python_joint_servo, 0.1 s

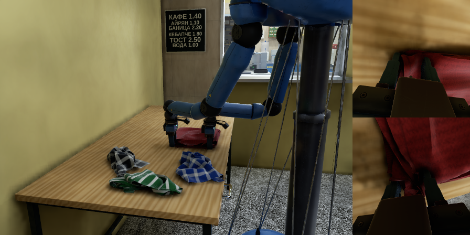R joints -39 3 93 -12 -98 10, 396 -21 819, 10 -18 -98, 45 -87 21, 44. L joints -12 25 63 8 -81 38, 588 74 818, 8 -16 -98, 45 -87 18, 42. Torso joints 736. Base. Camera -447 1238 1359, 63 -73 -25, -76 -65 -2
right.servo_j([-0.673, 0.055, 1.621, -0.207, -1.711, 0.168])
right.gripper.move(0.044)
left.servo_j([-0.211, 0.434, 1.096, 0.144, -1.414, 0.672])
left.gripper.move(0.042)
torso.move(0.736)
base.move(0.000, 0.000, 0.000)

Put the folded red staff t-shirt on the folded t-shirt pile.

right.servo_j([-0.673, 0.056, 1.608, -0.227, -1.702, 0.173])
left.servo_j([-0.210, 0.436, 1.085, 0.151, -1.402, 0.668])
